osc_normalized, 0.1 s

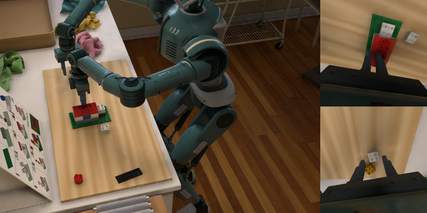R 516 -191 867, 0 0 -100, 98 19 0, 47. L 493 59 892, 1 1 -100, -5 100 1, 13. Base. Camera 584 1429 2035, -22 -72 -66, -96 27 3

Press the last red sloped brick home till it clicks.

[0.000, 0.000, 0.000, 0.000, 0.000, 0.000, 0.15, 0.003, 0.003, -0.015, 0.000, 0.000, 0.000, 0.77, 0.000, 0.000, 0.000]
